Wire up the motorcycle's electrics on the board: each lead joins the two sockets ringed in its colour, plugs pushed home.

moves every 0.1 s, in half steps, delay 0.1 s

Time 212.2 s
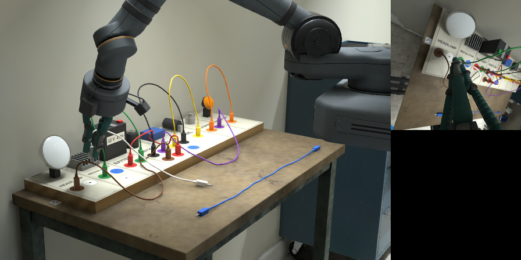C517 R439617593475589537449455573014e500508569

R501522504
R503510503
hold
hold
hold
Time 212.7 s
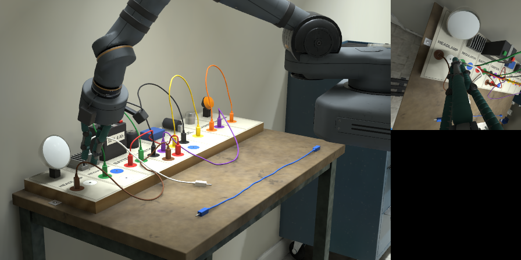C517 R439620594475589537449455573014e498512569

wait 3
R500508500500498500500
R499518499
R499524499
R499524499
R501522499
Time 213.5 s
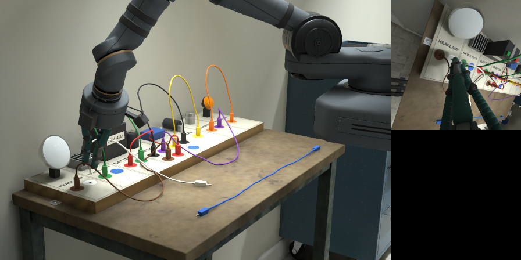C517 R439624594475589537448455573014e497514569

R500518500
R500514500
R500512500
R500512500
R500512500
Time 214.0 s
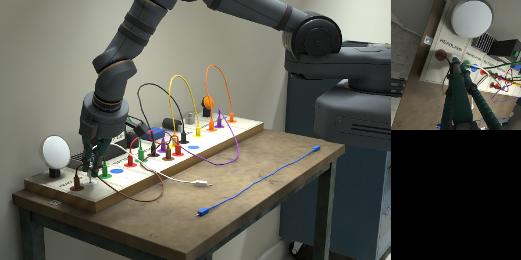C517 R439628594475589537448455573014e495517569

R500510500
hold
hold
hold
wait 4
R503506500
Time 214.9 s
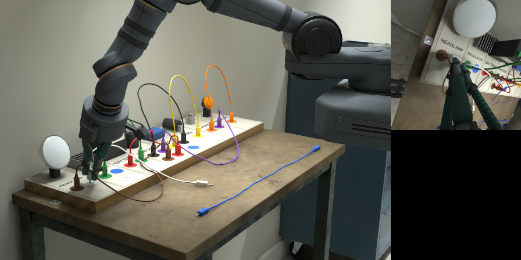C517 R439630594474589537448455573014e494519569

R503512500497500500500
R503518500
R500520500
R500522500
R500520500
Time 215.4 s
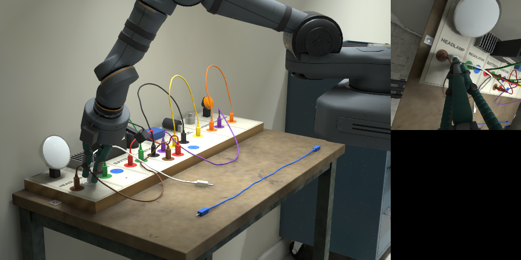C517 R439632594474589537449455573014e494520569

R501520501
R501518501
R501508501
R503498500497500497510
R503496500499500499509
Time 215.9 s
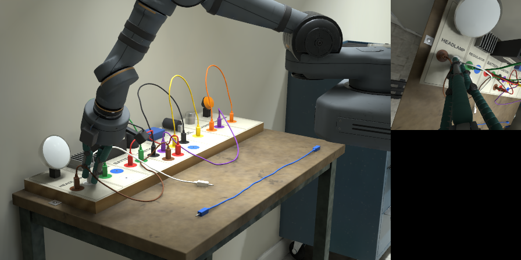C517 R439632594474589537449455573015e494520569

hold
hold
hold
hold
R502472496
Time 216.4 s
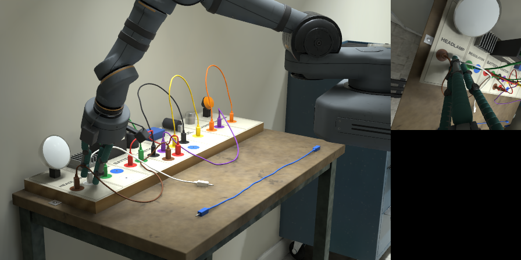C517 R439632594474589536448455573023e494519569

R505440490500504497500
R512414487500518492500
R515400484499532484500
R522402486497544479500
R533412492496550474500
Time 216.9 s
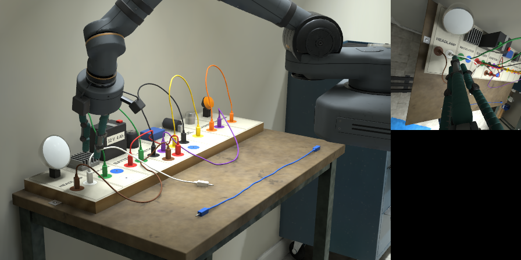C517 R441612591487591539458459581023e499511567

R552436510494552473500
R569460529494552473500
R577490547497552473500
R578514551497554473500
R576534553497554473500
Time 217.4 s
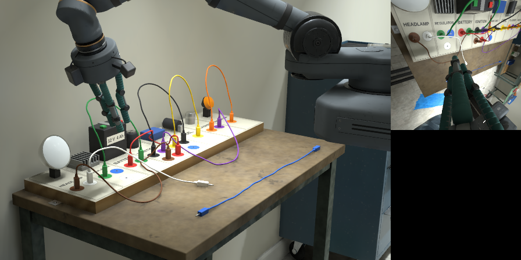C517 R457600597526591532492470595023e495516573

R572544548497552473500
R567552545497552473500
R564560539496552474500
R558564532497548476500
R554562524498544477500
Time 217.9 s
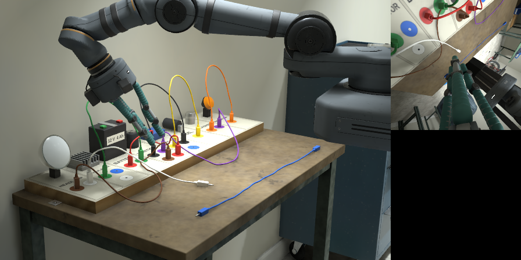C517 R475614609557582508530470591023e490536591

R556564517498536483500e508568560
R557564510498526489500e509514549
R552556504499516493500e507482526
R543544500
R524526497
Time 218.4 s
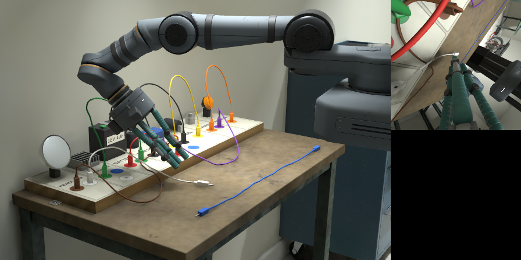C517 R490630612567574491548466581023e491550605

R509510498
hold
hold
R500500500500498503500
R510502499500494506500
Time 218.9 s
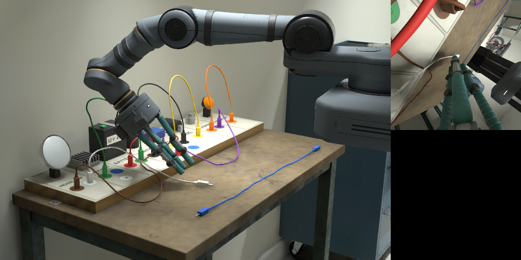C517 R492632612566574491548467581023e491547605

R520506498501488510500
R526508496501482516500
R527508494500480518500
R526510496500480518500
R526512499501482516500
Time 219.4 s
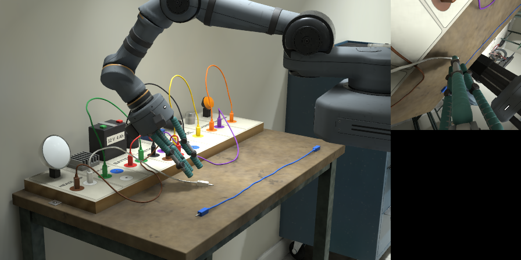C517 R498634611557582500540472587023e492532601

R523516498501488510500
R520520498
R513518499
R507512502499500499477
hold
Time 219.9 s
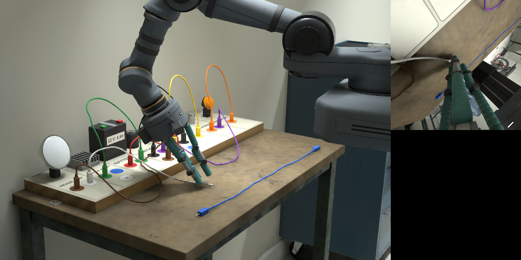C517 R503639611552585504536474590023e494526599

R501502501
hold
hold
hold
hold
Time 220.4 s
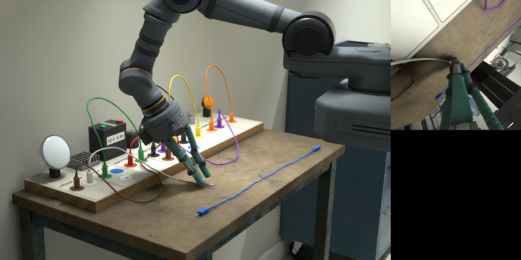C517 R503639611552585504536474590015e494526599

hold
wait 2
R499476499499498501500
R497450497494496502500
R490430495480490505500
R482422492466482507500
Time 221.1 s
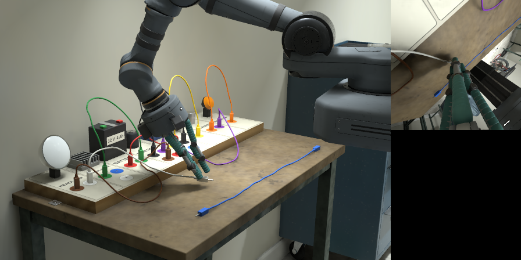C517 R503634611551586503535476591014e495521599

R470422484457480515500
R457428476458480524500
R448438469461480535500
R444452467467482541500
R443470473471484545500
